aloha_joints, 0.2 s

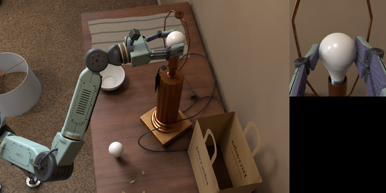R joints 46 111 -52 88 -129 58 46, 898 38 560, 99 14 0, 14 -99 0, 57. Torso joints 530. Camera 695 -623 1338, 9 52 -85, 99 -16 0
[0.796, 1.930, -0.904, 1.533, -2.255, 1.020, 0.804, 0.47, 0.530]

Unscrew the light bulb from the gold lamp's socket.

[0.812, 1.850, -0.832, 1.466, -1.971, 0.869, 0.483, 0.43, 0.530]
